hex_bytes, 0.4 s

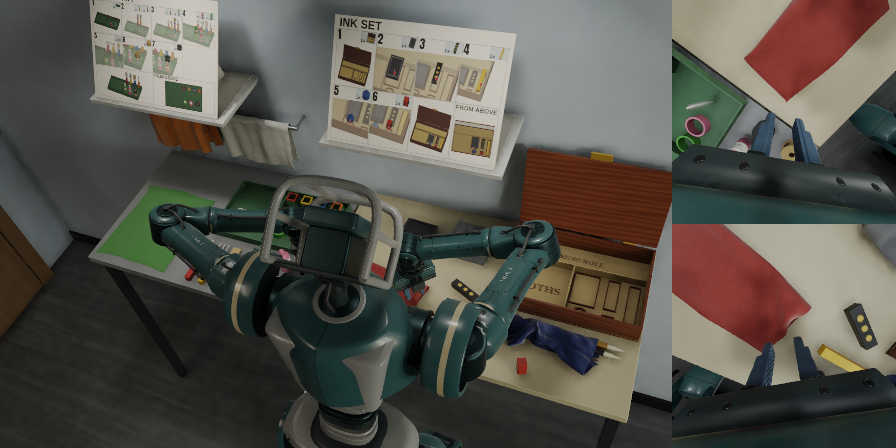R -10 1443 1004, 2 99 11, 94 -5 33, 28. L -252 1399 1090, 13 98 11, 0 11 -99, 25. Base. Camera 1512, -11 75 65, 99 15 0

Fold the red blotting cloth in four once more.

8368288208547B8B46BF07347AB7277A58466A8C53800800800
